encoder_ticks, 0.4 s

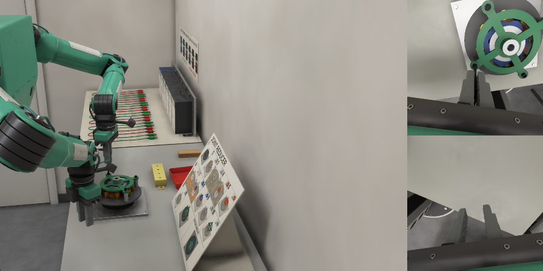R joints 81 54 -124 131 56 -64 42, 348 -238 121, -1 0 -100, 70 -72 -1, 26. L joints 62 39 -96 128 -122 85 77, 368 118 148, -1 0 -100, -24 -97 0, 5. Torso joints 811. Base. Camera 609 -1414 843, 6 93 -37, 100 -6 1
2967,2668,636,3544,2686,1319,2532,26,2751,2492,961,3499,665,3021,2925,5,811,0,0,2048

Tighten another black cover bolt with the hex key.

2967,2668,636,3544,2687,1319,2531,26,2841,2476,860,3500,689,2954,2343,0,811,0,0,2048
